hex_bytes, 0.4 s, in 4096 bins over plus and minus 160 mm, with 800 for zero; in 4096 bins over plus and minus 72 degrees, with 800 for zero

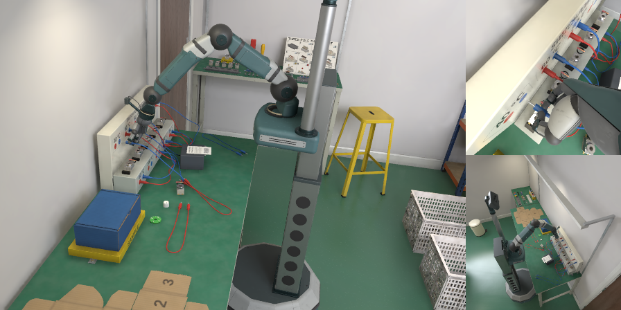R -362 838 1596, -36 70 -61, -1 66 75, 0, tips 20 35 106, 19 56 108, 6 46 62. Base. Camera 1824, 4 47 88, 100 -8 0

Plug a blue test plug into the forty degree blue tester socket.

8C180F83B7F17FC83CFFF800800800800800800800800800800800800
